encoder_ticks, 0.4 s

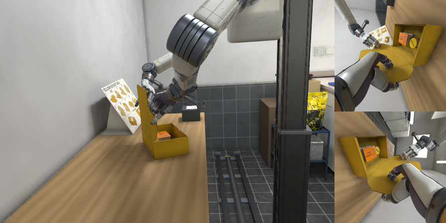R joints 52 36 -79 68 -52 54 27, 561 -102 985, 48 51 -71, -73 68 0, 52, tips 15 9 124, 24 76 126, 6 76 125, -10 40 66, -21 39 59. L joints 40 55 -97 119 -25 -40 27, 423 139 985, 68 16 -71, -22 97 0, 52, tips 15 -9 124, 24 -74 125, 7 -77 125, -10 -41 66, -21 -39 60. Torso joints 938. Base. Camera 109 1154 1275, 24 -94 -24, -97 -23 -7
2638,2460,1149,2818,1457,2663,2359,52,15,9,124,24,76,126,6,76,125,-10,40,66,-21,39,59,2506,2674,943,3407,1760,1598,2354,52,15,-9,124,24,-74,125,7,-77,125,-10,-41,66,-21,-39,60,938,0,0,2048

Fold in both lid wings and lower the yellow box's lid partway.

2614,2534,1114,2982,1403,2423,2537,33,15,11,124,24,67,126,7,68,126,-10,40,66,-21,39,59,2449,2585,978,3420,1764,1359,2397,33,15,-11,124,24,-66,125,6,-70,125,-10,-41,66,-21,-39,60,937,0,0,2048
